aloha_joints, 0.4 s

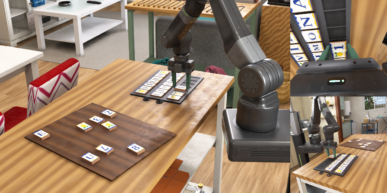R joints 47 46 93 2 42 -116, 331 -380 36, -1 4 -100, -93 38 2, 55. Torso joints 456. Camera 353 1395 834, 7 -90 -43, -100 -7 -2
[0.822, 0.811, 1.630, 0.033, 0.737, -2.029, 0.50, 0.456]

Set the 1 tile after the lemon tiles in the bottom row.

[0.824, 0.834, 1.629, 0.034, 0.715, -2.032, 0.38, 0.456]
